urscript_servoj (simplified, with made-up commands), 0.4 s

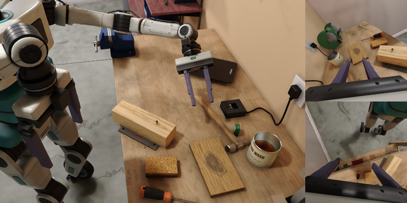R joints 121 52 -93 99 -67 107 -129, 423 -262 262, 0 0 -100, 0 100 0, 128. L joints 72 27 -57 52 104 -59 108, 715 105 135, 40 -73 -55, -92 -29 -27, 50. Torso joints 372. Camera 747 -567 754, -22 69 -69, 96 30 -1
right: servoj([2.1146, 0.8992, -1.6274, 1.7343, -1.1662, 1.8729, -2.2530])
right: rq_move(0)
left: servoj([1.2641, 0.4768, -0.9929, 0.9054, 1.8204, -1.0348, 1.8898])
left: rq_move(154)
set_torso([0.372])

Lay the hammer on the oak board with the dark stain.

left: servoj([1.1755, 0.5375, -0.9530, 0.9110, 1.8293, -0.9222, 2.0584])
